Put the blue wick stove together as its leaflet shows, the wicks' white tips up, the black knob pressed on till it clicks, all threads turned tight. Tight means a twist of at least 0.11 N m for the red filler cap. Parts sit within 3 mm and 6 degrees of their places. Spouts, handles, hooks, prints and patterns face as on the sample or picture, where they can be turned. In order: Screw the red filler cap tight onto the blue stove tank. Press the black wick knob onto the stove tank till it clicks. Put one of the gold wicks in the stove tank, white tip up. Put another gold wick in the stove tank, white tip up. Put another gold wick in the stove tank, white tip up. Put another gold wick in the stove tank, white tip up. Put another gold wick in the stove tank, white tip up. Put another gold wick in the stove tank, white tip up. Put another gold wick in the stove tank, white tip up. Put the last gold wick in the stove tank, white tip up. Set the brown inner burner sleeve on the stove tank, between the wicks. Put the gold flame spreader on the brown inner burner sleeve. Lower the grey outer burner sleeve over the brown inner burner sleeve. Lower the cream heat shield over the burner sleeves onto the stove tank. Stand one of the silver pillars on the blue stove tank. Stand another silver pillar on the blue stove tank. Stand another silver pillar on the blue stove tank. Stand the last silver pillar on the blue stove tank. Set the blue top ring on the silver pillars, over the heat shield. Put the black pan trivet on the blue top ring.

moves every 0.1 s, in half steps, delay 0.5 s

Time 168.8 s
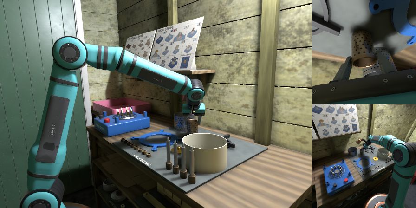C510 R544577515505585553400500509057

R496492500
R494482501
R478468506
R453460514
R422456525
R399456534
R387460541
R380464545
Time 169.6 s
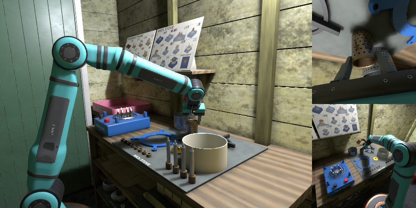C510 R544576515505585553400500509057

R381464550
R383462553
R388456557
R390454561
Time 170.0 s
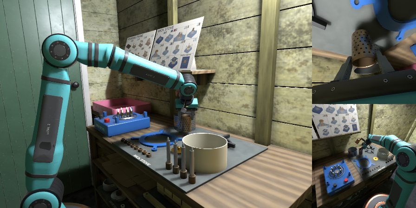C510 R531569520505585553400500509057

R393450563
R396448564
R397446566
R399446569
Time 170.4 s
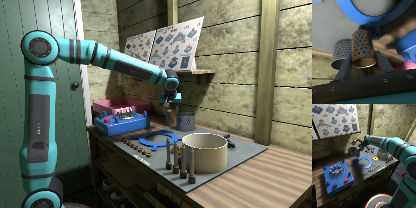C510 R514564528505585553400500509057

R399450569
R397452570
R395456567
R393460566
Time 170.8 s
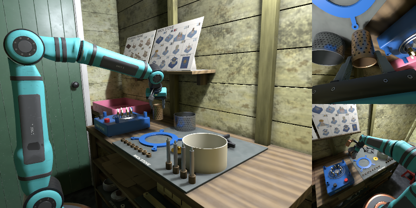C510 R496556538505585552400500509057

R390466565
R387472565
R390482561
R394492553
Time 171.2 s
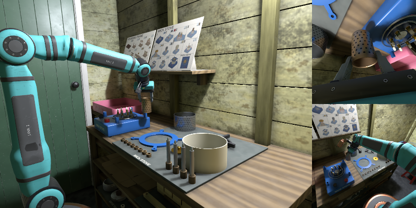C510 R479548551505585552400500509057

R415502541
R442512528
R467514515
hold
